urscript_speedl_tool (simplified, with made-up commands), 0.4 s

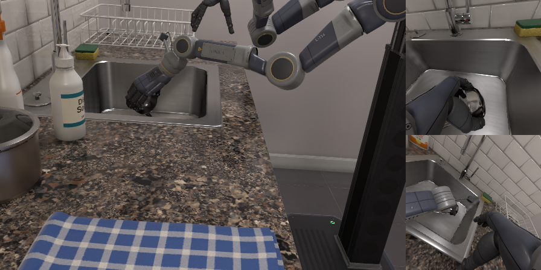R 48 235 1306, 0 100 0, -100 0 1, 96, tips 15 -12 123, 21 106 124, 4 106 125, -13 107 122, -28 104 102. L -159 458 1229, -13 88 46, 87 -13 48, 69, tips 15 -10 125, 21 -92 125, 4 -94 125, -12 -85 121, -28 -88 109. Camera 1284, 3 42 91, 100 -7 0

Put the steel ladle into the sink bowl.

right: speedl(in_tool([-0.001, 0.000, 0.000, 0.00, 0.00, 0.00]), a=5)
right: rq_move(0)
right: set_thumb([0.000, 0.000, 0.000])
right: set_index([0.000, 0.000, 0.000])
right: set_middle([0.000, 0.000, 0.000])
right: set_ring([0.000, 0.000, 0.000])
right: set_little([0.000, 0.000, 0.000])
left: speedl(in_tool([-0.030, -0.003, 0.085, 0.00, 0.00, 0.00]), a=5)
left: rq_move(112)
left: set_thumb([-0.004, 0.045, 0.012])
left: set_index([0.002, -0.028, 0.002])
left: set_middle([0.001, -0.018, 0.001])
left: set_ring([0.000, 0.003, 0.000])
left: set_little([0.000, 0.000, 0.000])
